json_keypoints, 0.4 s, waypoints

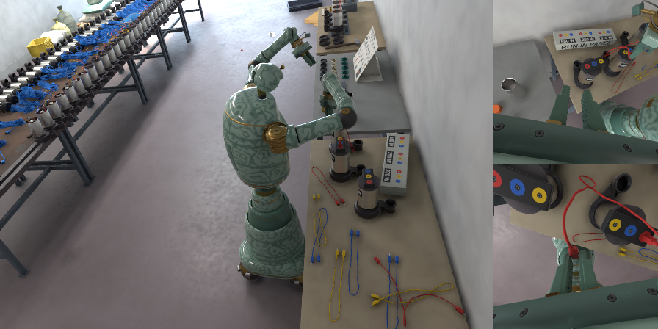R 400 -2 316, -9 -2 -100, 19 -98 0, 12. L 450 339 478, 37 -59 -72, -84 -54 1, 19. Base. Camera -250 -1641 1428, 8 79 -61, 96 -23 -17
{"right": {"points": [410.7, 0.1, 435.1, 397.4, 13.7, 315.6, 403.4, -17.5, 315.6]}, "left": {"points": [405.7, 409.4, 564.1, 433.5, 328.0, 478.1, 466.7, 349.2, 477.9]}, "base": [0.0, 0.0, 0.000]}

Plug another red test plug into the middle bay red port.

{"right": {"points": [410.7, 0.1, 435.2, 398.6, 7.9, 315.6, 402.3, -11.7, 315.6]}}
